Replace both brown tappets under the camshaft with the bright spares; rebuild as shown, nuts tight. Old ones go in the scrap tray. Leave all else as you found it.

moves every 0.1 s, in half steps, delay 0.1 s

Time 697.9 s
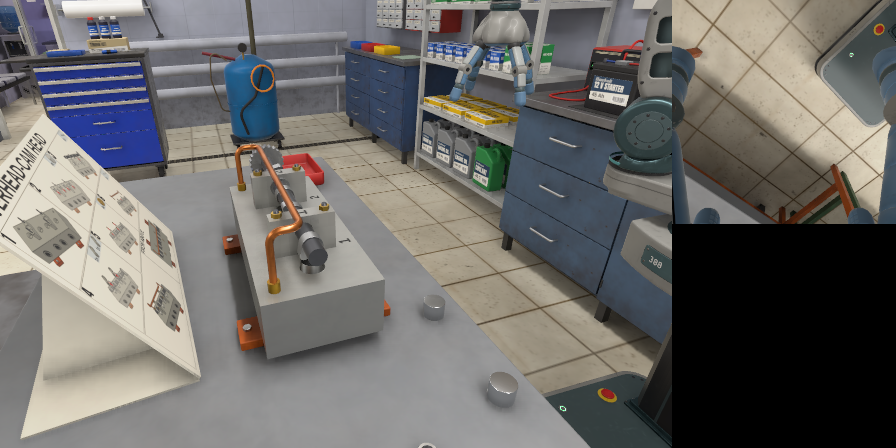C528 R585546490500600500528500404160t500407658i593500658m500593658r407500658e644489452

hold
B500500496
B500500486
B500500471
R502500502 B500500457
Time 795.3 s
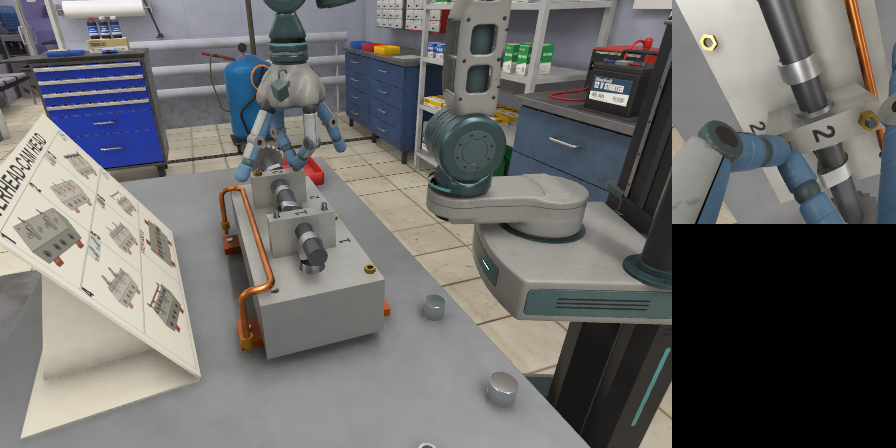C528 R481560423499600500426499567000t500493654i606500652m500507654r397500653e553489429

R500504500500386500500
R500504500500388500500
R500504500500388498500
R500504500500388500500
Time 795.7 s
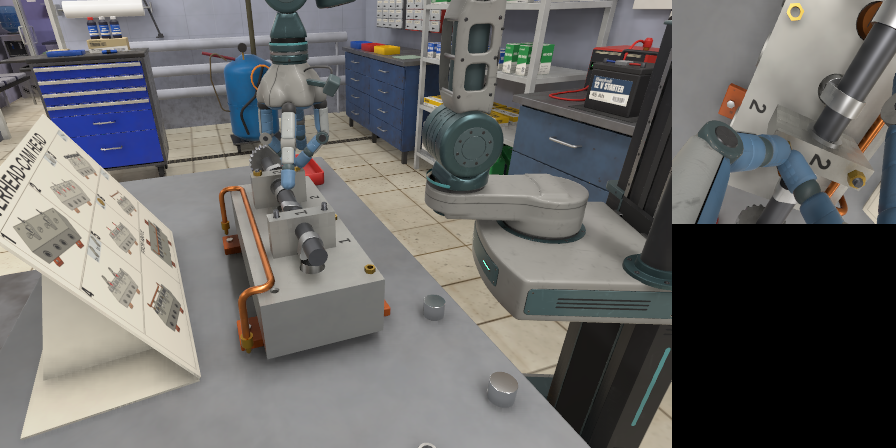C528 R481560423499600500400499502000t500493654i608500651m500507654r402500656e552489433

R500504500502386500500
R500504500502386500500
R498504500500388500500
R498504500500388500500
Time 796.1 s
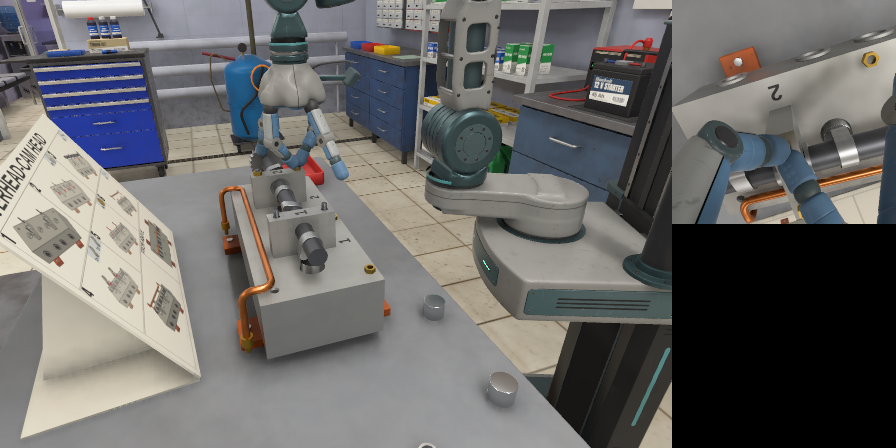C528 R481560423500600500438500421000t500493654i608500651m500507654r402500656e552489438

R498504500500388500500
R498504500502388500500
R498504500500388500500
R498504500500388500500
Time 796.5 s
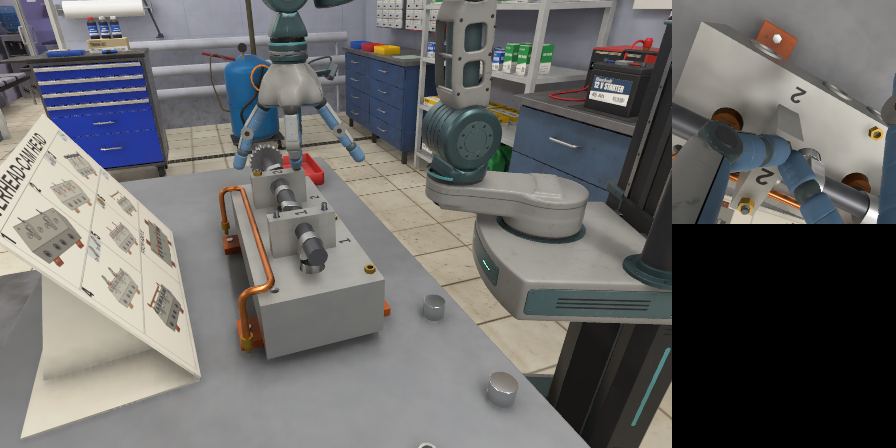C528 R481560424500600500515500401000t500493654i608500651m500507654r402500656e551489441

R498504500500386502500i501500499m500462465
R500502500500386502500t500517487i505500497m500471476r494500497
R498498498500402500500t500501498i507500495m500493494r485500491
R498496498500484500500t500489503i508500494m500510503r476500483
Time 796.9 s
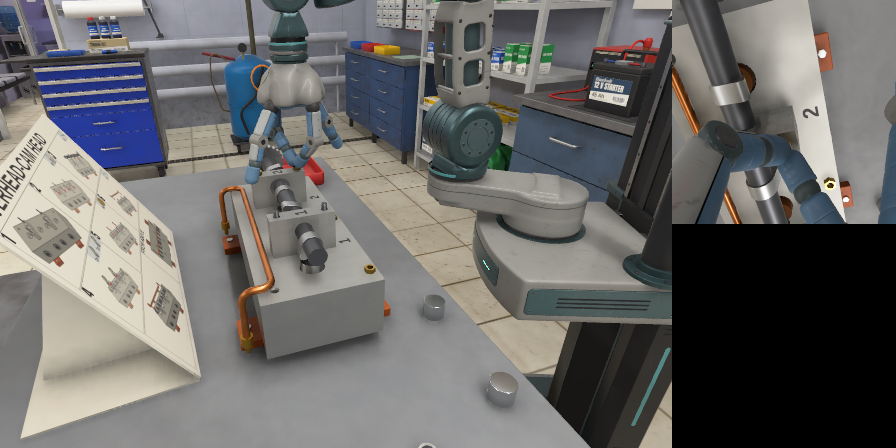C528 R481560424500600500583500444000t500493654i610500650m500507654r401500655e550489444

R498494498500570502500t500487504i507500495m500514504
R500496500500614502500i506500495m500515504r487500490
R500500502500622500500t500496501i506500495m500508502
R500500502500622498500i505500495m500502500r498500499
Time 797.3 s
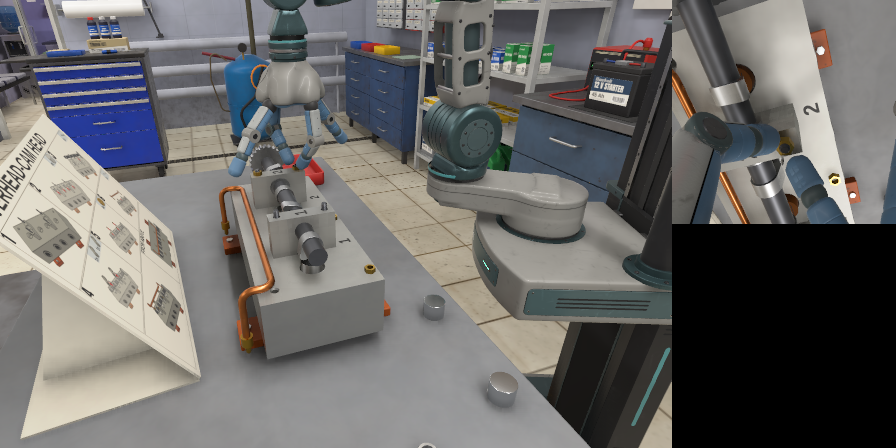C528 R481559423499600500564500423018t500481657i618500644m500518657r379500640e550489443

R500500500498622500500i504500496m500499500r499500499
R500500498500622500500
R502500500500622500500
R500500500500622500500i501500499
